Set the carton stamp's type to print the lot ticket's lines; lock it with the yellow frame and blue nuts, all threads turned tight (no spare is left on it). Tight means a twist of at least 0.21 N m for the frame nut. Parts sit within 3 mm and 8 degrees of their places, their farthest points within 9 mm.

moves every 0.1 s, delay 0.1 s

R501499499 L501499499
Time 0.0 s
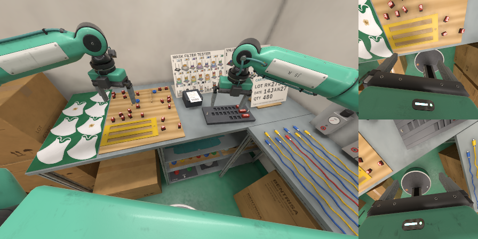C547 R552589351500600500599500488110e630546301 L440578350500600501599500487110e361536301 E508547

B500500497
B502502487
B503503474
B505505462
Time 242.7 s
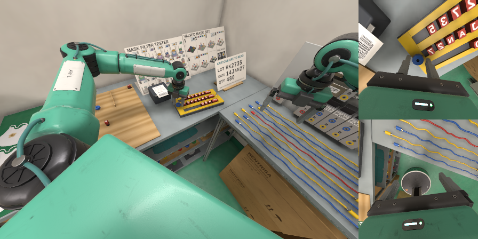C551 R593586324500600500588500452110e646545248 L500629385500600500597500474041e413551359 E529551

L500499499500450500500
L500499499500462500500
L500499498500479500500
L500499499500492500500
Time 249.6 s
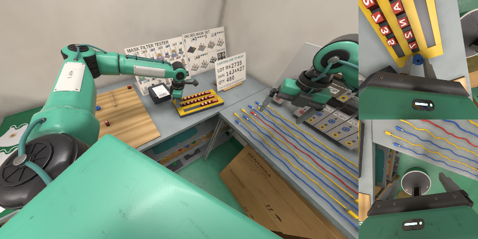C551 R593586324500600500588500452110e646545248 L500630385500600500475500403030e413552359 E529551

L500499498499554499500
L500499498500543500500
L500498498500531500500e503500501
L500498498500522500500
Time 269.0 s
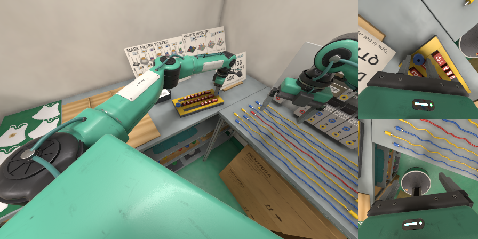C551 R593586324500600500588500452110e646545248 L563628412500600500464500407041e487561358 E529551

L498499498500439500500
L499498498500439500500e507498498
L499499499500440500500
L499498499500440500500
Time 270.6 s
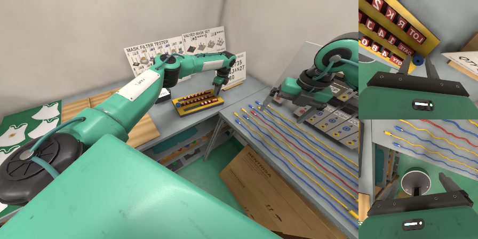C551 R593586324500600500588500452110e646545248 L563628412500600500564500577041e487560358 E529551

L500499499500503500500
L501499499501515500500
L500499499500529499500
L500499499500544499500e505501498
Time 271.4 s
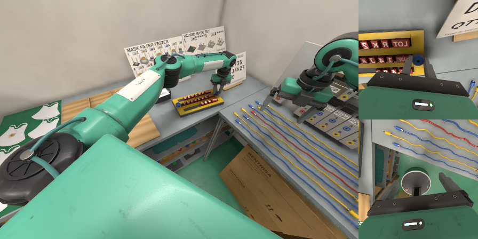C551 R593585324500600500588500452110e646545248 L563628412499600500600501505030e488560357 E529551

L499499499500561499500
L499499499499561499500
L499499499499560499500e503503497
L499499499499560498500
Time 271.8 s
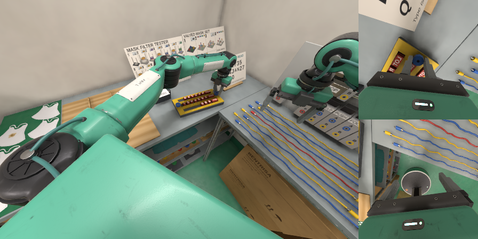C551 R593586324500600500588500452110e646545248 L563628412499600501557501418030e488561357 E529551

L498499499499561499500
L498499500499561499500e506504498
L498499500499560500500
L498499500500560500500
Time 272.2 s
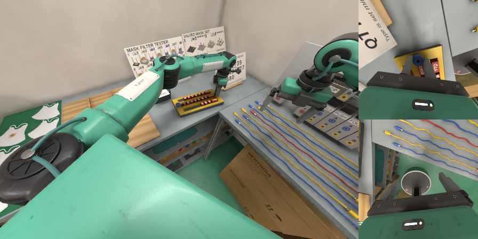C551 R593585324500600500588500452110e646545248 L564628411500600500472500404030e487561358 E529551

L498499500500561500500e505501497
L498499500500561500500
L498499501500560500500
L498499501500560500500
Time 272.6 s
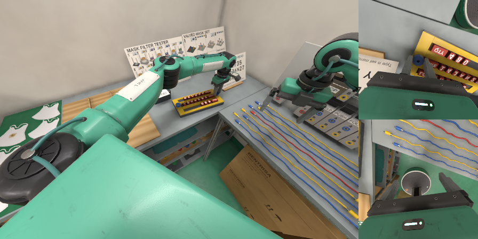C551 R593586324500600500588500452110e646545248 L563629411500600500412500452030e487562358 E529551

L498499501500559499500e505501498
L499499501500550499500
L499499501500538499510
L499499501501522499500
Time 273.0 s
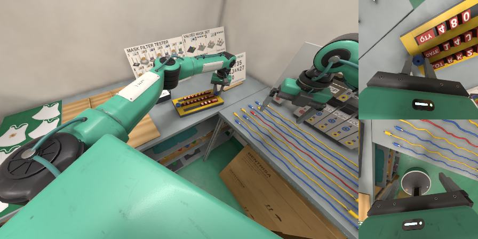C551 R593586324500600500588500452110e646545249 L563629411499600500408500538030e488563358 E529551

hold
hold
hold
hold
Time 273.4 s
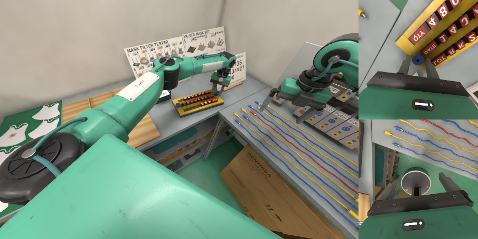C551 R593586324500600500588500452110e646545248 L563629412500600500413500550040e487563358 E529551

L499498498500497500500
L499498498500485500500
L499499499500471500500
L498499499500456500500e505500498
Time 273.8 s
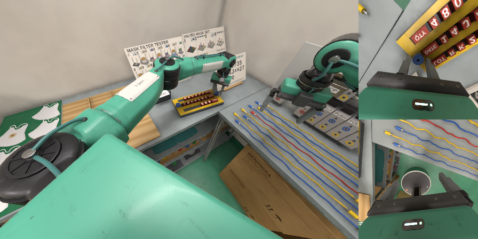C551 R593586324500600500588500452110e646545248 L563628411500600500409500542040e487563358 E529551

L499499498500446500500
L499498499500441500500
L499499499500439500500e506501497
L498499499500439501500
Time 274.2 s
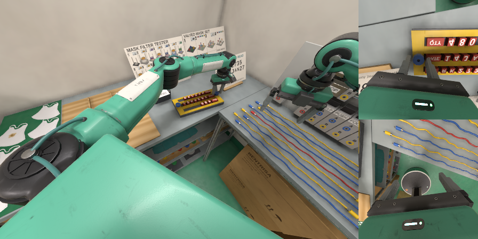C551 R593586324500600500588500452110e646545248 L563628411500600500405500470040e487562358 E529551

L499499498500440501500
L499499498500440501500e506502496
L499499499500440500500
L499498499501439500500
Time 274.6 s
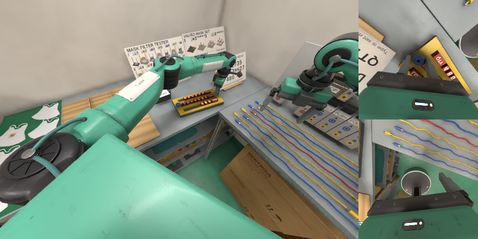C551 R593586324500600500588500452110e646545248 L563628411500600500464500407040e487562357 E529551

L498499499500439501500e506500496
L498499499500439500500
L499498499500440500500
L499499499500440500500e506501497
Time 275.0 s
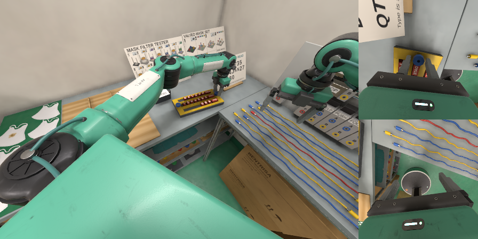C551 R593586324500600500588500452110e646545248 L563628412500600500560500420040e487561358 E529551

L499499499500440501500
L499498499500439501500
L498499498500439500500e506501499
L498499498501440500500
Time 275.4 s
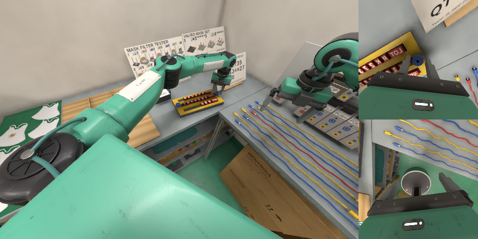C551 R593586324500600500588500452110e646545248 L564628412500600500599500485040e488561357 E529551

L498499499501442500500
L499499499500450500500
L499499499500461500500e507501497
L499499498500478500500
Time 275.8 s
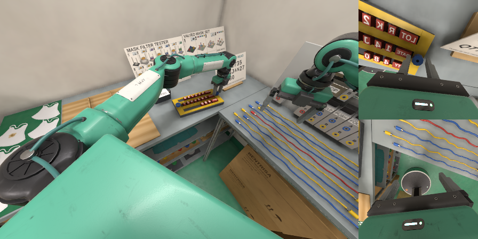C551 R593586324500600500588500452110e646545248 L564628412500600500578500563040e488561357 E529551

hold
hold
hold
L498499499500500500460
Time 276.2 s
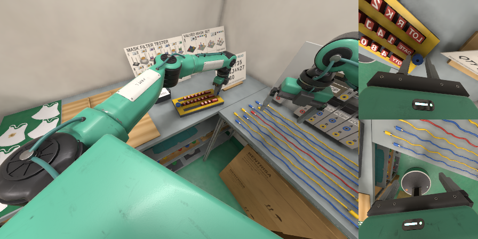C551 R593585324500600500588500452110e646545248 L564628412500600500564500577040e488560357 E529551

hold
hold
hold
L499499500501508500500
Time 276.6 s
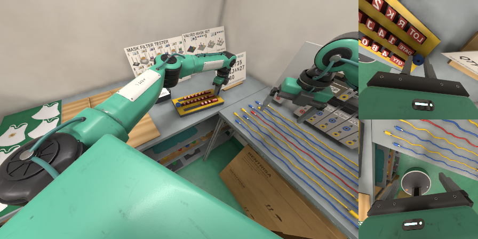C551 R593585324500600500588500452110e646545248 L563628411500600500564501577031e488560358 E529551

L499499500501522499500
L499499500500537499500
L499499500500550499500e507502498
L499499500500558499500
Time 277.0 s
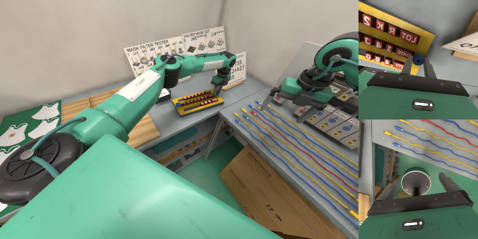C551 R593585324500600500588500452110e646545248 L563628411500600500593501537031e488560358 E529551

L499499500500561499500
L499499500500561499500
L499499500500561499500e503502497
L499499500500561498500
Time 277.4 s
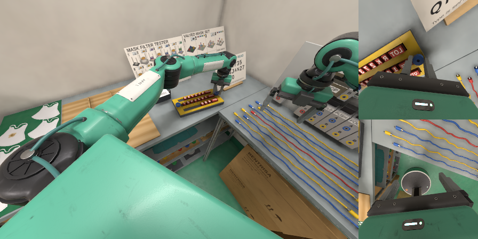C551 R593585324500600500588500452110e646545248 L563628411499600500592501462031e488561357 E529551

L499499500500562498500
L499499500499562499500e505503497
L499498500499561499500
L499498500499561499500
